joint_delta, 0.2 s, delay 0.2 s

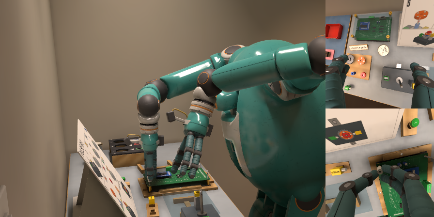R joints 81 22 -69 92 -108 97 2, 413 21 70, 3 -8 -100, -16 -98 7, 4, tips 0 -11 145, 12 12 146, -12 9 146. L joints -2 108 9 133 -108 69 -37, 382 422 201, 43 23 -87, 6 -97 -23, 126, tips 0 75 145, 12 -74 147, -12 -74 147. Torso joints 480. Base. Camera 605 1688 600, -14 -97 -18, -99 16 -7

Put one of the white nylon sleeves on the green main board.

R494494489489491492496497t500501500i500498499m500500500 L500503498500501497501500 B500500500
